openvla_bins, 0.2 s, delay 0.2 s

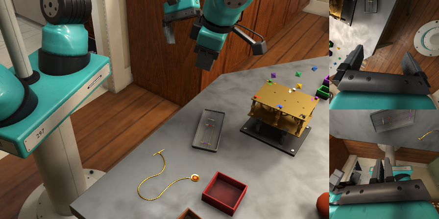R 93 -111 730, -16 66 74, -35 66 -66, 6. L 63 -213 915, 17 98 14, -87 8 49, 94. Camera 564, 1 -77 -64

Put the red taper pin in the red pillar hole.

130 158 150 127 124 128 22 128 128 128 128 128 128 255
